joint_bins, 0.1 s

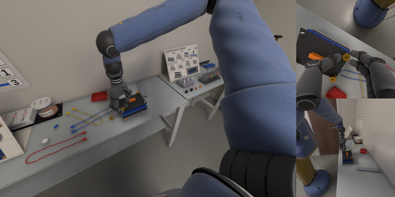R joints 121 28 -114 124 -68 17 62, 607 -75 124, 0 0 -100, -52 85 0, 24, tips 0 -24 177, 15 23 178, -15 23 179. Torso joints 618. Base. Camera 134 -38 591, 69 -29 -66, -39 -92 0

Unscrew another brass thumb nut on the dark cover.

126 129 130 128 126 127 165 41 128 128 128 128 128 128 128 128 128 129 128 128 128
